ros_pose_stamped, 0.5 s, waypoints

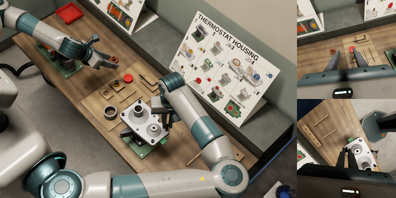R 526 -187 1060, -1 1 -100, -75 66 1, 12. L 606 230 990, 62 -10 -78, -16 -99 1, 54. Base. Camera 32 -588 2234, 38 38 -84, 71 -70 0
right_pose: {position: {x: 0.5263, y: -0.1874, z: 1.0600}, orientation: {x: 0.411, y: -0.912, z: -0.005, w: 0.002}}
right_gripper: {position: 0.0116}
left_pose: {position: {x: 0.6062, y: 0.2297, z: 0.9903}, orientation: {x: 0.940, y: -0.072, z: 0.333, w: 0.030}}
left_gripper: {position: 0.0535}
base: {forward: 0.0000, left: 0.0000, turn_left: 0.000}

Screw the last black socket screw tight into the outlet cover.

right_pose: {position: {x: 0.5245, y: -0.1879, z: 1.0501}, orientation: {x: 0.459, y: -0.889, z: 0.000, w: -0.001}}
right_gripper: {position: 0.0000}
left_pose: {position: {x: 0.6063, y: 0.2301, z: 0.9897}, orientation: {x: 0.939, y: -0.073, z: 0.334, w: 0.029}}
base: {forward: 0.0001, left: 0.0002, turn_left: 0.000}
